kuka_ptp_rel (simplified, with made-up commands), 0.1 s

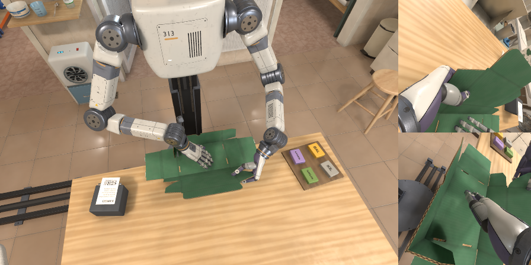R joints 15 30 -64 111 30 -70 -12, 299 -47 821, -6 -29 -96, 23 93 -29, 30, tips 55 104 74, 27 143 97, 5 154 101, -18 144 98, -40 124 85. L joints -1 31 -18 98 72 -48 54, 466 119 907, -7 -95 -29, -80 -12 59, 0, tips 14 -40 123, 20 -53 123, 3 -52 126, -12 -52 122, -28 -52 109. Torso joints 846. Base. Camera 804 -64 1762, -56 8 -82, 19 98 -4

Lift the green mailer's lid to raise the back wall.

R: GRIP(14.8)
L: PTP_REL {A1 -1.60, A2 0.06, A3 0.58, A4 1.21, A5 0.26, A6 1.80, A7 -1.75}
